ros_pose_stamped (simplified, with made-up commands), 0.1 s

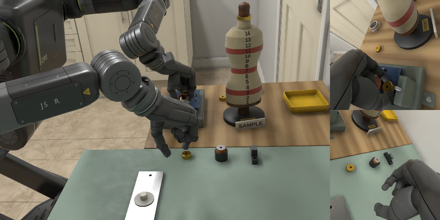R 479 -330 102, 0 1 -100, 83 56 0, 15, tips 15 26 124, 15 68 126, 7 43 74, -10 40 66, -21 39 60. L 473 -48 60, 0 0 -100, -77 -64 0, 8, tips 13 -30 124, 15 -62 125, 6 -44 67, -10 -40 59, -21 -40 53. Base. Camera 560 -923 518, -14 87 -48, 99 10 -10
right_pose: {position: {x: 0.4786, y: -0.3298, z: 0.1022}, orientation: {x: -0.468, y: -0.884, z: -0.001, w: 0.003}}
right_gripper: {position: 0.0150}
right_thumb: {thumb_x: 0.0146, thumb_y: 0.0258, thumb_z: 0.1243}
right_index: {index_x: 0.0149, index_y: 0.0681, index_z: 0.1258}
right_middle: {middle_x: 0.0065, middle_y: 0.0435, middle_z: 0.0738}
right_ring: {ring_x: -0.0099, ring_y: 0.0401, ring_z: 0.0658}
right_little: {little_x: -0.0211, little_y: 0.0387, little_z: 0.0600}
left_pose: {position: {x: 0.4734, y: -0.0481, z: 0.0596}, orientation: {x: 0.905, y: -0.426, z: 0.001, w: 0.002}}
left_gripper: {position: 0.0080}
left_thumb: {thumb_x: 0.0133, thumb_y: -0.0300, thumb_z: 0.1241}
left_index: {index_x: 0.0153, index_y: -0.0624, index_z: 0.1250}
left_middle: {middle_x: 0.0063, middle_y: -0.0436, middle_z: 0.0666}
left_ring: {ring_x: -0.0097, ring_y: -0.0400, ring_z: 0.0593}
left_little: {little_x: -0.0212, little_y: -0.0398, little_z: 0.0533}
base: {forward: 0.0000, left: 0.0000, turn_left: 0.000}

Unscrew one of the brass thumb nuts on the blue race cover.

right_pose: {position: {x: 0.4788, y: -0.3298, z: 0.1026}, orientation: {x: -0.468, y: -0.884, z: -0.001, w: 0.003}}
right_gripper: {position: 0.0152}
right_thumb: {thumb_x: 0.0147, thumb_y: 0.0256, thumb_z: 0.1243}
right_index: {index_x: 0.0148, index_y: 0.0678, index_z: 0.1258}
right_middle: {middle_x: 0.0065, middle_y: 0.0436, middle_z: 0.0740}
right_ring: {ring_x: -0.0099, ring_y: 0.0401, ring_z: 0.0654}
right_little: {little_x: -0.0208, little_y: 0.0387, little_z: 0.0600}
left_pose: {position: {x: 0.4738, y: -0.0484, z: 0.0593}, orientation: {x: 0.941, y: -0.337, z: 0.000, w: 0.002}}
left_gripper: {position: 0.0074}
left_thumb: {thumb_x: 0.0133, thumb_y: -0.0290, thumb_z: 0.1241}
left_index: {index_x: 0.0153, index_y: -0.0634, index_z: 0.1250}
left_middle: {middle_x: 0.0062, middle_y: -0.0436, middle_z: 0.0682}
left_ring: {ring_x: -0.0098, ring_y: -0.0401, ring_z: 0.0606}
left_little: {little_x: -0.0212, little_y: -0.0397, little_z: 0.0547}
base: {forward: 0.0001, left: 0.0000, turn_left: 0.000}
